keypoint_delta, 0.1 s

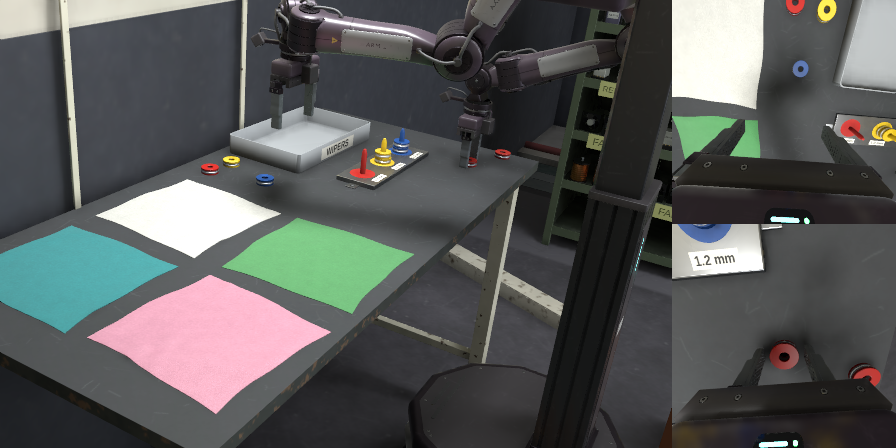R 385 657 1830, 0 100 0, 51 0 86, 56. L -51 486 1540, 0 100 0, 51 0 86, 110. Base. Camera 671, 3 43 90, 100 -8 0

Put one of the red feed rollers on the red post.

R500500500512500522487500479 L500500500 B500500500
